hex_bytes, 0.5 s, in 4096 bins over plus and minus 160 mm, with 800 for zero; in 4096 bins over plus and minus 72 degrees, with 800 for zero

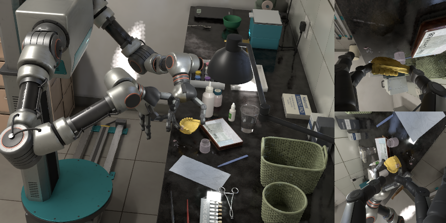R 33 843 1239, 65 67 36, -64 74 -23, 17, tips 0 -18 145, 23 102 129, 0 17 147, -23 102 129. L 114 936 1311, 20 64 -74, 98 -17 12, 69, tips 0 46 145, 23 -79 145, 0 -42 147, -23 -79 145. Camera 1000, 2 56 83, 100 -4 0

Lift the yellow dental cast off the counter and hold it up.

80F82B9FB800800800DC18008008008008008008008008008008008005F585C76F767838B24915800800800800800800800800800800800800
